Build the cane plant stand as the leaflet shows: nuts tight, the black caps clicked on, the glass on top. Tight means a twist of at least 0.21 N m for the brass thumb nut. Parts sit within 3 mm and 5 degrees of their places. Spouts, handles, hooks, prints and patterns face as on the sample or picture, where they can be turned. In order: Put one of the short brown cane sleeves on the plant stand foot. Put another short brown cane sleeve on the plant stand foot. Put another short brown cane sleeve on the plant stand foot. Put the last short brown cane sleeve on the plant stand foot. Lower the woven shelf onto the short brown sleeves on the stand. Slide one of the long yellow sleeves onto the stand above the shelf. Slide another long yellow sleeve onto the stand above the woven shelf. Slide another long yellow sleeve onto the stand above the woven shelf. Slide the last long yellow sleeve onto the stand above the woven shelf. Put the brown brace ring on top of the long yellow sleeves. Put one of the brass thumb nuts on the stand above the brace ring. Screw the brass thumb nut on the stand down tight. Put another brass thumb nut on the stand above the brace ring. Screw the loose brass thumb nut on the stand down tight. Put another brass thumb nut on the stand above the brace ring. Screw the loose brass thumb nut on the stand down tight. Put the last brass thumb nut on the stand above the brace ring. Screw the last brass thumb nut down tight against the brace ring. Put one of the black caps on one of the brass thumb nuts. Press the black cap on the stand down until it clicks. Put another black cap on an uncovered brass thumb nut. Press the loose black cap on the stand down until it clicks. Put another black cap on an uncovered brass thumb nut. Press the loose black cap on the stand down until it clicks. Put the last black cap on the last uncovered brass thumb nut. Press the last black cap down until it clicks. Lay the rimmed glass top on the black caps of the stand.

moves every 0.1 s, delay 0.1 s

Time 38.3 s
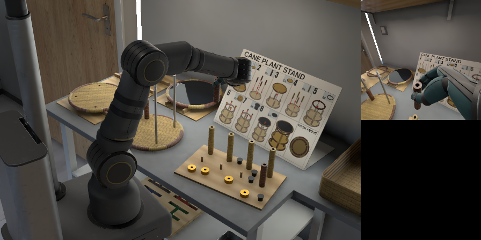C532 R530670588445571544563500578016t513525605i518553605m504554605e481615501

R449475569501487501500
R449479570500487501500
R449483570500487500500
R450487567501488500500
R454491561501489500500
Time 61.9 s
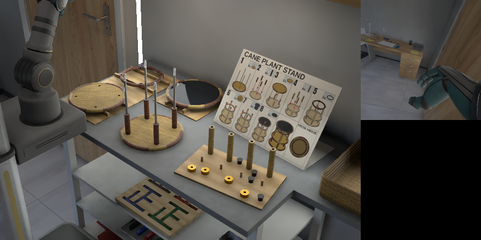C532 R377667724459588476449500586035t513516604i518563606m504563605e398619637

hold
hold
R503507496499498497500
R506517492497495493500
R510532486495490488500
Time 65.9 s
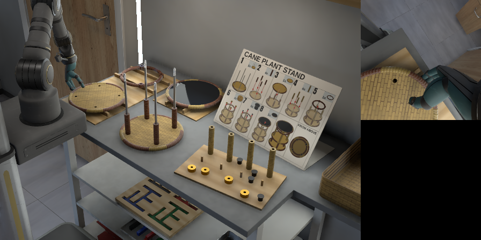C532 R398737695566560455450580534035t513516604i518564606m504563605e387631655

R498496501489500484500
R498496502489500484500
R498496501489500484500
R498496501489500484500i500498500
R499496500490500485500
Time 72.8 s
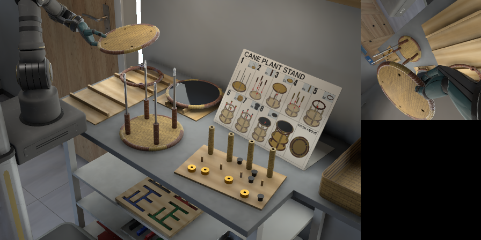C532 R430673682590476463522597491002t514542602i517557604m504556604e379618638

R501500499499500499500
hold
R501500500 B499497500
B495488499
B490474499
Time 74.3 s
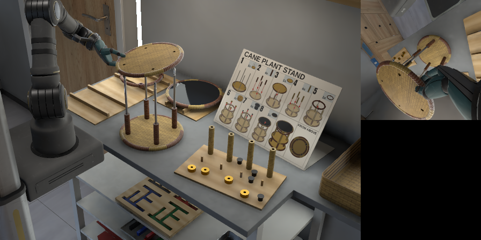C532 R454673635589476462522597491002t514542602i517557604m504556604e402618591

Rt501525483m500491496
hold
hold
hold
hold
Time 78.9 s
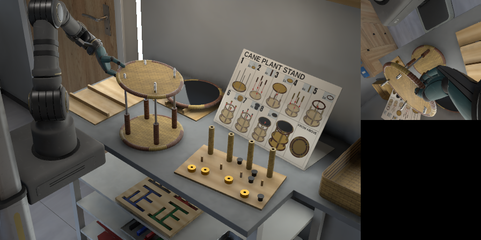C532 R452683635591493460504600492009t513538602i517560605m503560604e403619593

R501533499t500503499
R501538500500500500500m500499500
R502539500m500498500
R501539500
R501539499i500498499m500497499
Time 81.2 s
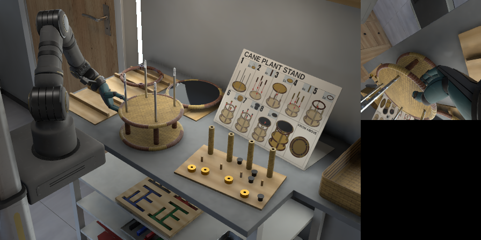C532 R452719635592492461505600492026t513525604i517566605m503563604e402634611

Ri500496501m500498501
R495500502i500495500m500497500
R486500505i500496500
R478499509i500497500
R472496511500502501500
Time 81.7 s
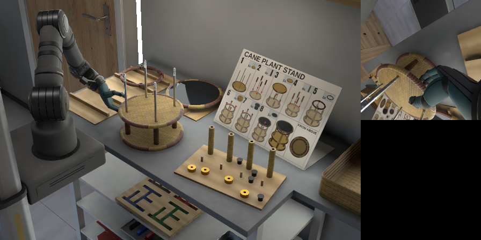C532 R450719636592492461505600492033t513517605i518563605m503562605e401635611

R477485510503506503500
R487467506507513507500
R502447501512521510500
R515431495517528513500
R527422489521532513500
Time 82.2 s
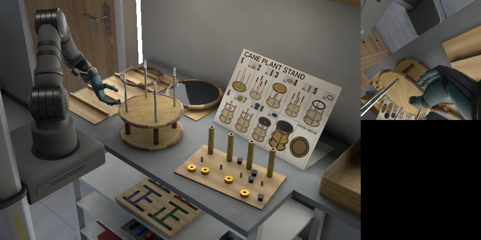C532 R444709638586502449498600499032t513517605i518562606m503562605e403628606

R537419484524535512500
R546421478525536510500
R554426473527537507500
R561433468527537504500
R567441463528537500500
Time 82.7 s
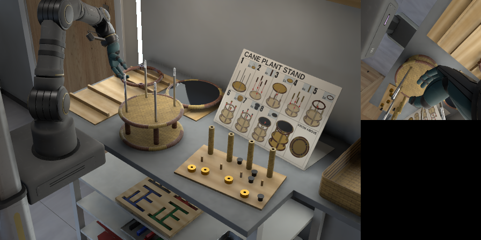C532 R457682631553533422491594534032t513517605i518562606m503562605e412617589

R572450460527537497500
R575458457527537494500
R578468455526536490500
R580478453525536487500
R581490452523536484500
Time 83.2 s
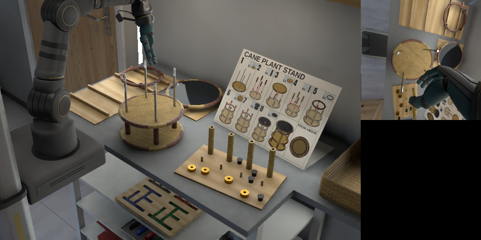C532 R480666618520558421515578561032t513517605i518562606m503562605e417615581

R580502452521536482500
R577516454519537480500
R573530456517537477500e518508506
R566544460514536475500
R558557465511536473500
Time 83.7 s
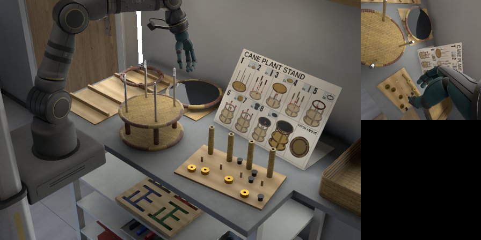C532 R509668601500576435560551561032t513517605i518562606m503562605e425616580

R548568472508536473500
R537576479505535472500
R526577486502532474500
R516572491500528476500
R509559495499523481500
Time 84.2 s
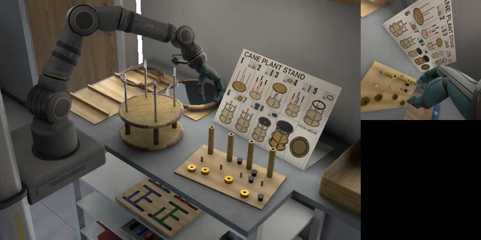C532 R528695589499583444596516523032t513517605i518562606m503562605e431626594

R504544498499517485500
R502529499499511490500
hold
hold
hold
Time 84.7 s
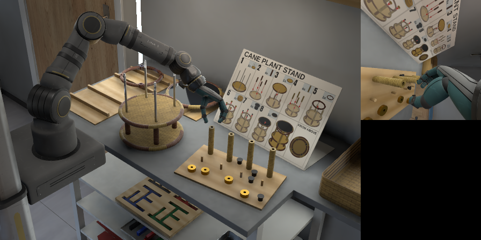C532 R529708588502582443600501504032t513517605i518562606m503562605e432635604

hold
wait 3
R500501500
R499501501
hold
hold
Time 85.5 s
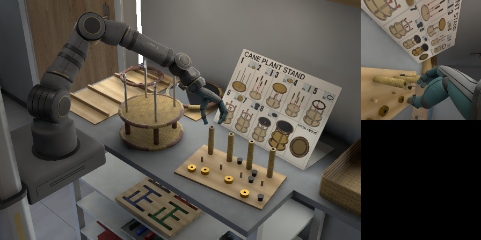C532 R529709589502582443600500504032t513517605i518562606m503562605e432636605

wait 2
R501506504
R501513508
R501518509
R500520508
R500519505
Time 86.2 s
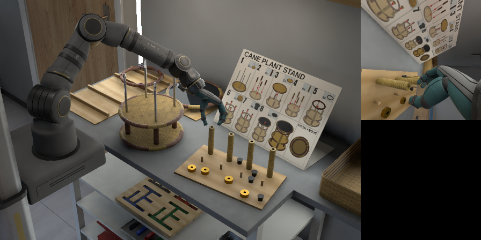C532 R529713591502582443600500504032t513517605i518562606m503562605e432639607

R500519502
R500518501
R501516500
R501511500
hold
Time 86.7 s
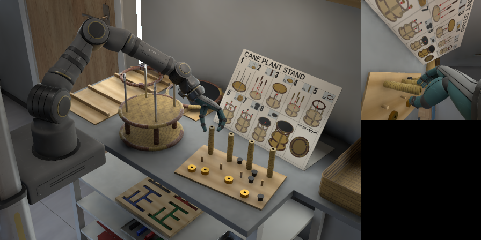C532 R529720592502582443600500504032t513517605i518562606m503562605e434642609

R500503499
hold
hold
R500500500
Rt500503500i500496500m500498500
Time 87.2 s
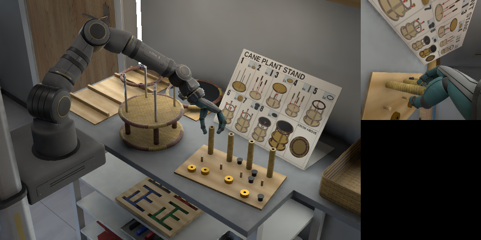C532 R529721592502582443600500504032t513517605i518562606m503562605e434643609

Rt500505500i500494500m500495500
Rt500505500i500494500
Rt500505500i500494500m500495500
Rt500505500i500494500m500495500
Rt500505500i500494500m500495500
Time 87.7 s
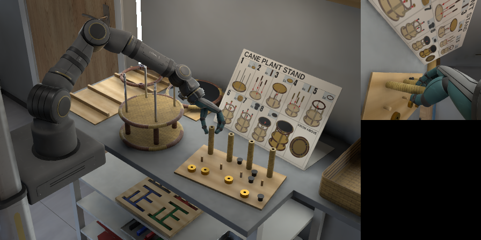C532 R529721592502582443600500504019t513523605i518553606m503555605e434643609

Rt500500499i500499499m500495500
Rt500500499i500499499m500495500
Rm500495500
Rm500495500
Rm500495500
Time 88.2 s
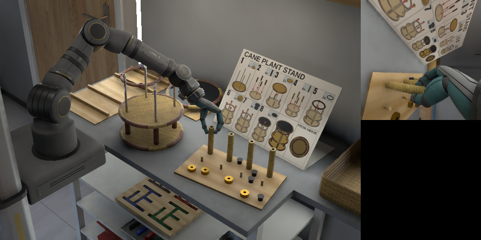C532 R529721592502582443600500504016t513522604i518553605m503548605e434643609

Rm500495500
Rt500502500m500500499
Rt500504499i500498499
R500498500m500500499
R500489500i500498500
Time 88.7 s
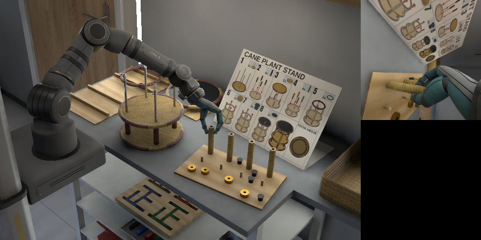C532 R529721592502582443600500504013t513523604i518552605m503547605e434643609

R500479500t500503500
R499470499
R497463497
R491453493499498500500
R483443489499495500500
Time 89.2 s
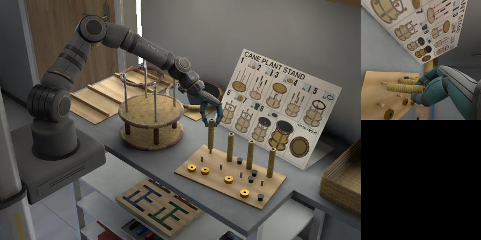C532 R529712591502582443600500504013t513523604i518552606m503546605e432639607

R472432490499492500500
R463425493500491500500e451450461
R456423503500490500500
R451426513500490501500
R447432526500490501500
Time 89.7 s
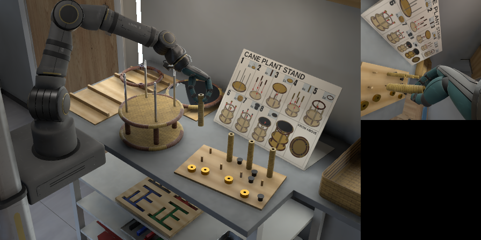C532 R515683590510582443599499516013t513523604i518552606m503546605e413619592

R445438536500490501500
R445447547499491501500e477483451
R445454555499491501500e482491469
R446462563499491501500e483498490
R446466569499490500500
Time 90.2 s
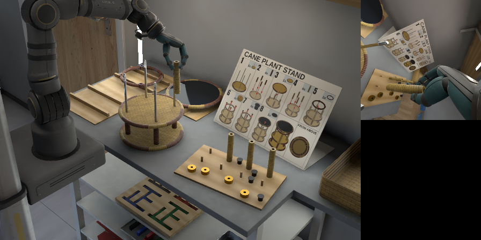C532 R495663607517582445596500529013t513523604i518552606m503546605e403612575

R447471574500490500500
R449477576500490500500
R453483575500490501500
R458489571500491501500
R466494558500492501500
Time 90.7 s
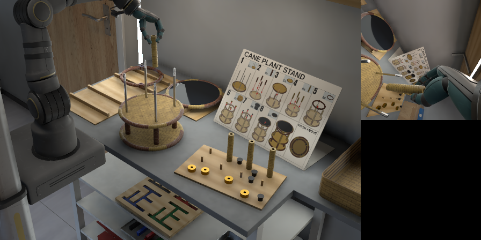C532 R478654633523582447592499540013t513523604i518552606m503546605e397614581

R476497544
R486499526
R493500513500498500500
R498500505
hold
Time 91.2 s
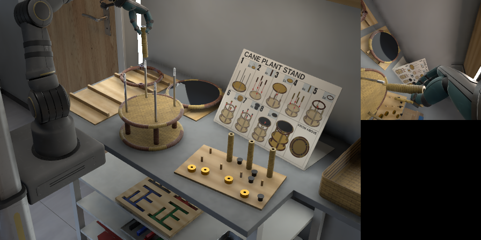C532 R470653647526581448589500545013t513523604i518552606m503546605e395618590

hold
hold
hold
hold
R502499499
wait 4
R502502499504500502500
R502505499507500503500
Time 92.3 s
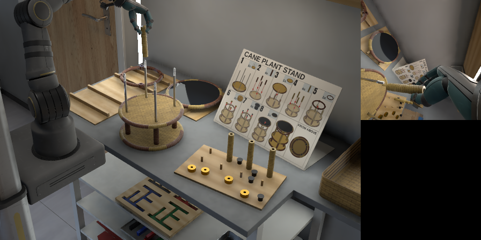C532 R471653647527581448589500545013t513523604i518552606m503546605e395618590

R503508498509500504500
R503510498509500504500
R502511498
R502512498504500502500
R501513499
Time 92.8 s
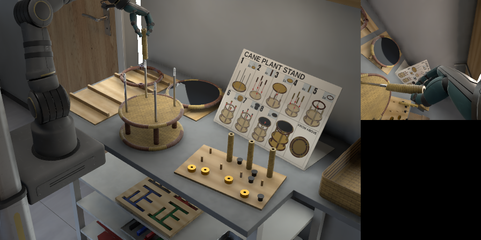C532 R471656647523587457589499545013t513523604i518552606m503546605e396616587

R501517500
R501527500
R501539500
R501550499
R501558499
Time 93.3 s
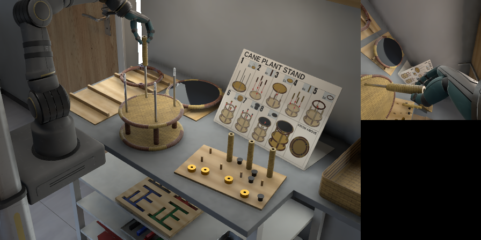C532 R471666647523588458589499545013t513523604i518552606m503546605e394617588

R501563499
R501563499e489515523
R501555499
R501545499
R501533499
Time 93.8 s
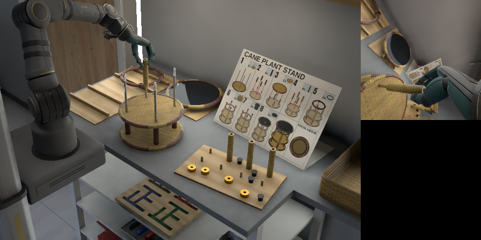C532 R471688647523588457589499545013t513523604i518552606m503546605e391622595

R501524499
R501515499
hold
hold
hold
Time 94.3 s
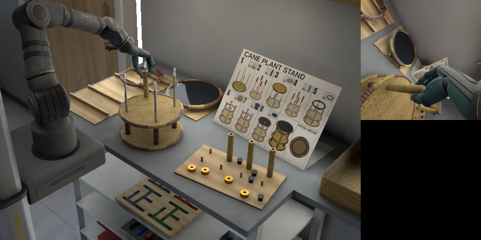C532 R471696646523588457589499545013t513523604i518552606m503546605e390624598

hold
R501499500t500502499
R501496500t500501500i500499500
R501486500t500499500i500501500m500501500
R501473500t500499500i500502500m500502500
R501454500t500498500i500502500m500503500
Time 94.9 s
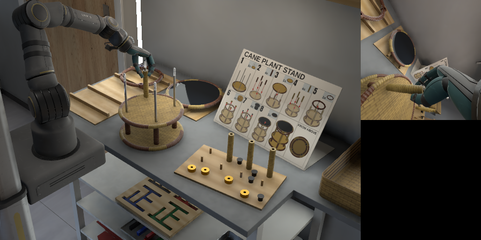C532 R471693647522588458589499546015t513522605i518553606m503547605e391623597

R504440497t500497500i500503500m500504500
R517440485498503499500t500493500i500507500m500513500
R534450469496505499500i500507500m500513500
R551469454494508498500t500497500
R562485444493509498500
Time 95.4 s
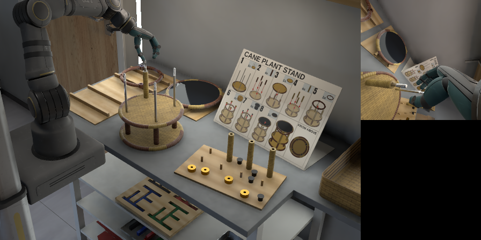C532 R476675642522587455590499543031t513516604i518560606m503560605e394618590

R568498439493510497500t500501500
R570506437492510497500
R570512436492510497500
R570515436492510497500
R570519436492511498500
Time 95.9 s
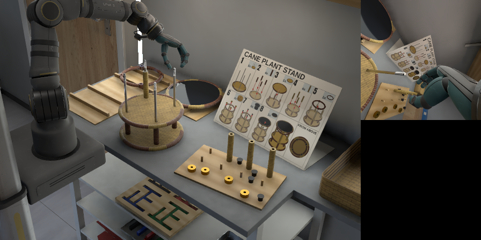C532 R501675619518581445595500531032t513517604i518561606m503562605e403618592

R570523437493510498500
R569528439493510498500
R567534440493510498500
R565541442492510498500
R561548445492510499500
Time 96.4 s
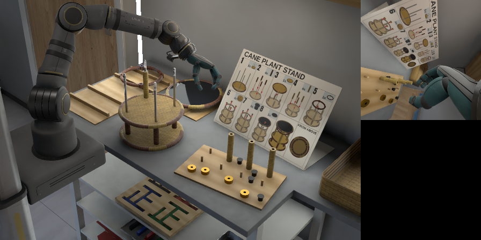C532 R528685594511574434599500516032t513517604i518561606m503562605e424629602

R553557452493510499500
R543562462493509499500
R530557473495507499500
R519546484496505499500
R510529491
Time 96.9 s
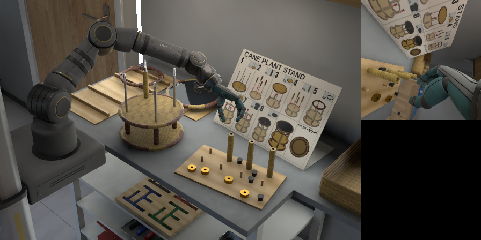C532 R544705579503568427600500505032t513517604i518561606m503562605e442646606

hold
hold
R500502500
hold
hold
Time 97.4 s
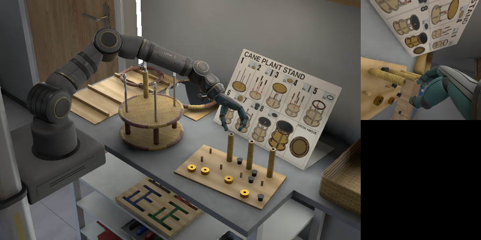C532 R545709578503567426600500504032t513517604i518561606m503562605e444649606

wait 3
R499499501
hold
hold
R500500500
hold
hold
R500507504
R500513508
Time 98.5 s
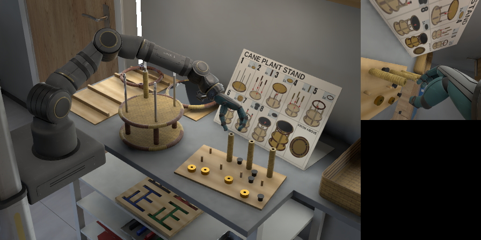C532 R545709578503567426600500504032t513517604i518561606m503562605e443649606

R500519510
R500520508
R500521505
R500520502
R500519501
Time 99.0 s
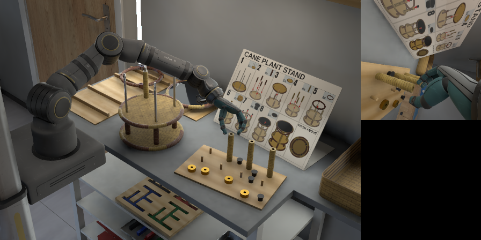C532 R545716581503567426600500504032t513517604i518561606m503562605e444654608

R500517500
hold
R500507499
hold
hold
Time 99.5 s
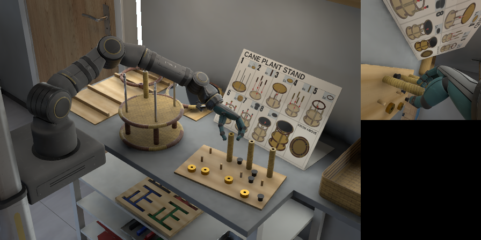C532 R545721581503567426600500504032t513517604i518561606m503562605e445657609

hold
hold
Rt500505500i500494499m500495500
hold
Rt500505500i500494500
Rt500504500i500496500m500495500
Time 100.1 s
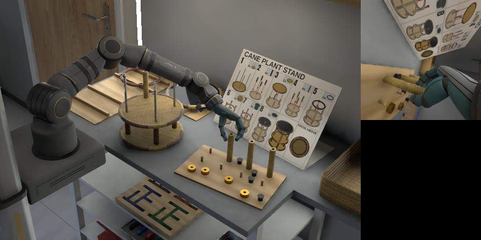C532 R545721581503567426600500504022t513522604i518556605m503557605e445657609

Rt500504500i500496500
Rt500504500i500495500m500495500
Rt500499500i499500500m500495500
Ri500501500m500495500
Rm500495500
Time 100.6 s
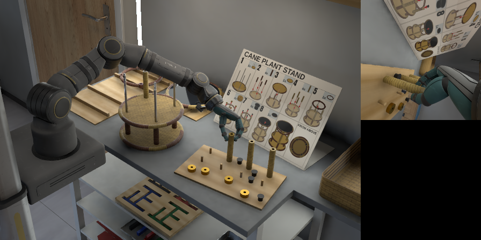C532 R545721581503567426600500504017t513523605i518554605m503550605e445657609

Rm500495500
Rm500495500
Rm501495500
Rt500504499i500497499m501499499
Rt500505499
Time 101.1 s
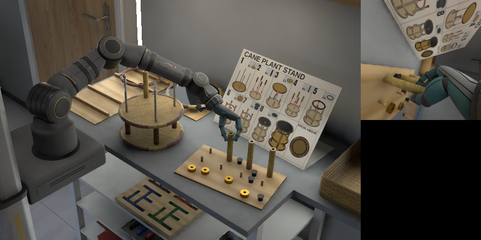C532 R545721581503567426600500504013t513523604i518554605m504544605e445657609

R500494500
R500485500t500504501i500499501m500497501
R500475500t500501500i499500500m499500500
R500468500t500502500i500499500m500499500
R499461501t500503499i500497499m500498499
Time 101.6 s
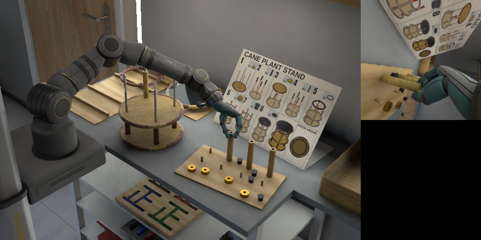C532 R545717581503567426600500504008t513527604i518552605m503544605e444655608

R497451501499500500500m500498500
R494440503
R488429505499499500500t500503501i500497501
R480422508e472460491
R471420512500498500500t500503500i500496500e465458491
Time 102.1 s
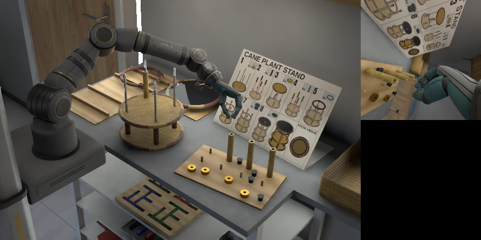C532 R542694583504567426600500505002t513531605i518548606m503542605e438642605

R464424514t500505500i500494500e460460491
R469445512t500502499i500497499
R480468507t500503499i500498499m500499500
Rt500503499i500498498
Ri500500499
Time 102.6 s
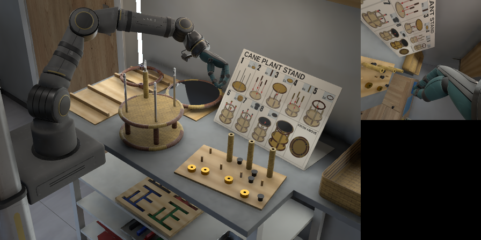C532 R532674587505567426600499506000t513534604i518542605m503542605e428631603

Ri500500499
hold
hold
hold
hold
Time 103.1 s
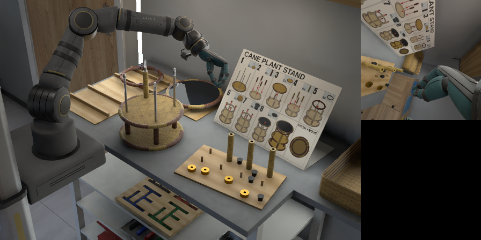C532 R532673587505567426600500506000t512533604i518541605m503541605e427631603

hold
hold
hold
hold
hold
